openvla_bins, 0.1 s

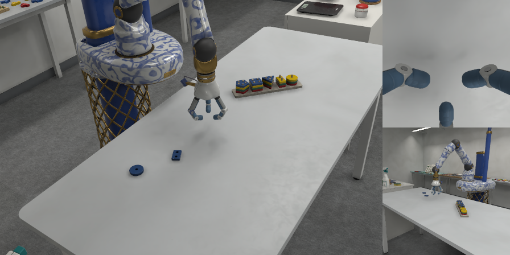R 59 -37 1396, 7 82 57, 89 -31 33, 41, tips 0 -29 132, 25 14 132, -25 14 133. Base. Camera 833, -7 -82 -57

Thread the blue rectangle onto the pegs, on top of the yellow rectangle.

115 137 117 129 130 129 74 128 128 128 128 128 128 128 128 128 128 128 128
